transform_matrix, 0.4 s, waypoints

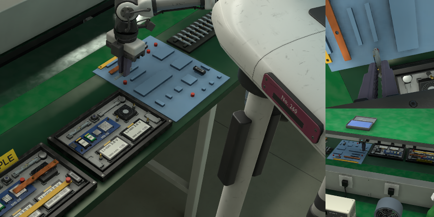R 722 137 61, 1 0 -100, -91 -41 -1, 8. Base. Camera -419 656 1040, 64 -38 -67, -44 -89 7
matrix: 0.413 -0.910 0.015 0.722 -0.911 -0.413 0.002 0.137 0.004 -0.014 -1.000 0.061; gripper: 0.008
base: 0.000 0.000 0.000

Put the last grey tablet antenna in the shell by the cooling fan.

matrix: 0.413 -0.911 0.006 0.650 -0.911 -0.413 0.004 0.203 -0.001 -0.007 -1.000 0.051; gripper: 0.006
